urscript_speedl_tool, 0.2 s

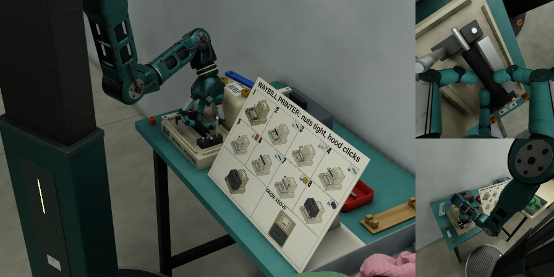R -25 932 1470, -23 97 -12, -85 -14 51, 26, tips 0 -20 135, 20 12 136, -18 10 135. Base. Camera 994, 0 55 83, 100 0 0

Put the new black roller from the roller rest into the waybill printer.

speedl(in_tool([-0.006, -0.003, 0.025, 0.00, 0.00, 0.00]), a=5)
rq_move(235)
set_thumb([0.000, 0.000, 0.000])
set_index([0.000, 0.000, 0.000])
set_middle([0.000, 0.000, 0.000])
set_base([0.000, 0.000, 0.00])
